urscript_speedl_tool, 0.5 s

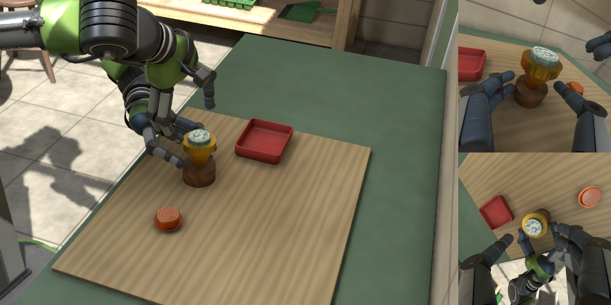R -45 478 756, 25 96 16, -64 28 -71, 69, tips 0 -44 146, 12 43 146, -12 43 146. L -44 571 778, 71 23 -66, -63 -21 -75, 62, tips 0 40 146, 12 -40 147, -12 -40 147. Camera 622, 2 59 81, 100 -4 0

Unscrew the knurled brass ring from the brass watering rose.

speedl(in_tool([-0.001, -0.017, 0.039, -0.38, -0.07, 0.25]), a=5) # right
rq_move(115) # right
set_thumb([0.000, 0.000, 0.000]) # right
set_index([0.000, 0.000, 0.000]) # right
set_middle([0.000, 0.000, 0.000]) # right
speedl(in_tool([-0.001, 0.000, 0.007, -0.01, -0.01, 0.02]), a=5) # left
rq_move(155) # left
set_thumb([0.000, -0.016, 0.000]) # left
set_index([0.000, 0.015, 0.000]) # left
set_middle([0.000, -0.001, 0.000]) # left
